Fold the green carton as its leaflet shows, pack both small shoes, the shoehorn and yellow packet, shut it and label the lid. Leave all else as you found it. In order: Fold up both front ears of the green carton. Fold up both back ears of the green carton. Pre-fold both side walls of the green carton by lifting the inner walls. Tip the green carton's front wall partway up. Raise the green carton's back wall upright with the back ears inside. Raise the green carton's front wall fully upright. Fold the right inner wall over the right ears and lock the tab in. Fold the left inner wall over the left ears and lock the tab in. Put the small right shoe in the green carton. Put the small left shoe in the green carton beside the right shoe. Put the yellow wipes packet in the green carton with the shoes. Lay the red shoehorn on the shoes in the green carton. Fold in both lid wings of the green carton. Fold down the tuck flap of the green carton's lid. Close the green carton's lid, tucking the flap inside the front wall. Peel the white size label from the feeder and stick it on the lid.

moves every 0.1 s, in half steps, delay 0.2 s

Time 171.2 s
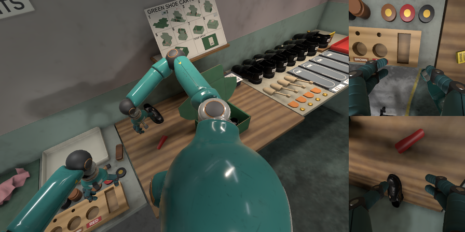C544 R432669422509592537422530446071t500455646i512544647m488544646e488587434 L401664326490599504587507549074t500546646i512455646m488455646e394602250

R477514607
R479516606
R479516606
R477516607e487516499
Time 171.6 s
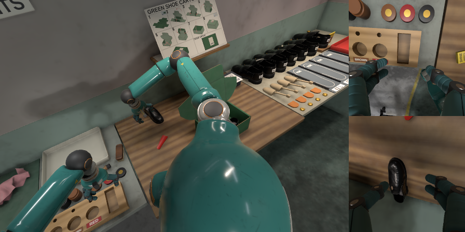C544 R428673445510592537422530446071t500455646i512544647m488544646e490591436 L401664326490599504587507549074t500546646i512455646m488455646e394602250

R475516603
R479514591
R485512573
R491506541
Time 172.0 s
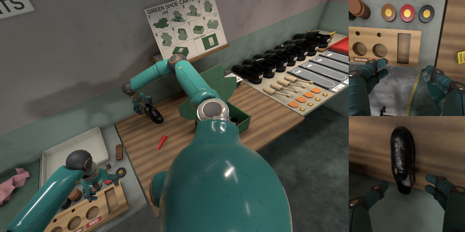C544 R423676467510592537422530446071t500455646i512544647m488544646e487596435 L401664326490599504587507549074t500546646i512455646m488455646e394602250

R496502512
hold
hold
R505524502500498500500
